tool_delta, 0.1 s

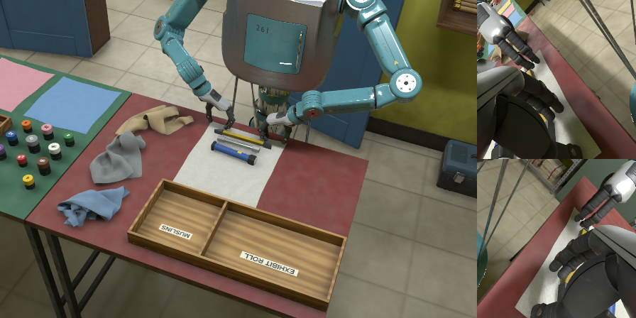R 5 1238 1425, 0 100 0, 94 1 -35, 47, tips 15 16 125, 21 78 126, 4 78 125. L 200 1237 1352, 0 100 0, 94 0 -35, 46, tips 15 -17 125, 21 -77 126, 4 -77 126. Base. Camera 2025, 4 70 71, 100 -6 0

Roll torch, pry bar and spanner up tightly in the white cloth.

R501500501500500500501t500500500i500500500m500501500 L501500502500500500499t500500500i500500500m500500500
